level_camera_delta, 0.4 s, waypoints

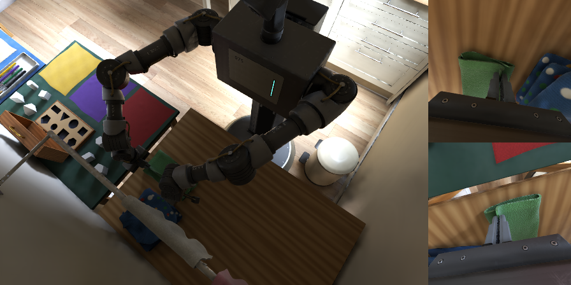R -402 1123 344, 17 99 -2, 61 -8 79, 3. L -235 1121 217, -7 99 15, -61 8 -79, 5. Base. Camera 1949, -7 93 37, 100 8 0

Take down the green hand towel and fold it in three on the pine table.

R498510500499500502497 L500510497499500500499 B500500500
